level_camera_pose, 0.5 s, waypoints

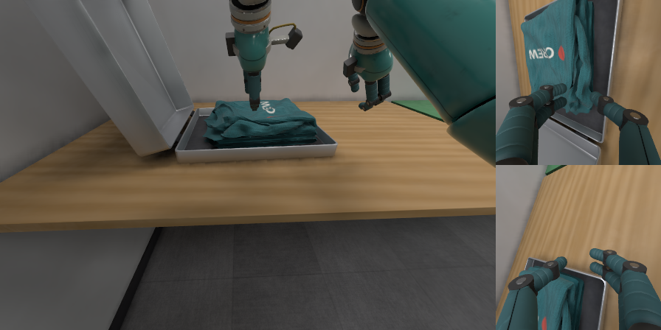R 274 95 447, 43 70 57, 32 47 -82, 33, tips 0 -26 145, 12 25 147, -12 25 147. L 13 93 422, 6 84 54, 5 54 -84, 34, tips 0 26 146, 12 -25 146, -12 -25 147. Base. Head 8 34. Camera 261, 0 56 83, 100 0 0
R568524362543570557532547418033t500500500i500500500m500500500 L503523356506584554505554416034t500500500i500500500m500500500 B500500500 E500500

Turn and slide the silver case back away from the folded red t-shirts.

R569524362543570557532547418034t500499501i500501500m500501500 B465564490 E501500
